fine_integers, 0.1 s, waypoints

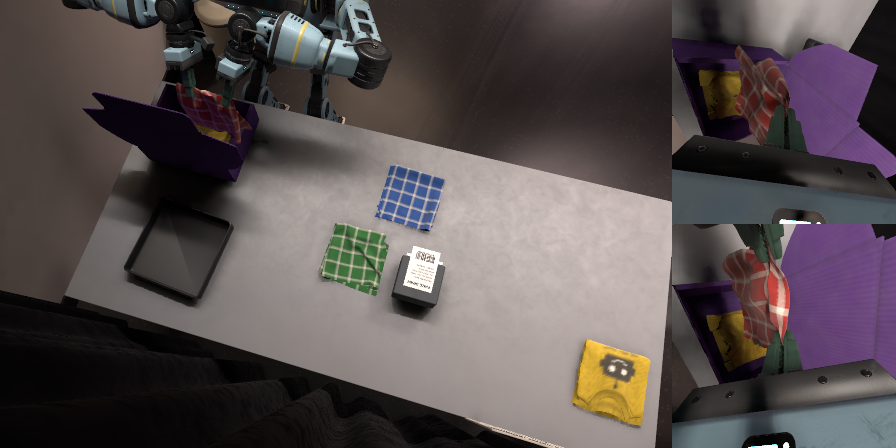R 506 -53 1059, 60 16 -78, 79 3 61, 3. L 510 50 1061, 60 -23 -77, 79 3 61, 3. Base. Camera 1076 559 2142, -28 -12 -95, -27 96 -4
50626,-5343,105858,18074,19654,7846,280,50953,5020,106097,18035,17129,3821,318,0,0,0

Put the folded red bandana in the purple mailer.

50710,-5339,105859,17957,19800,7814,0,50928,5067,106015,17978,17241,3779,554,191,-3743,-3
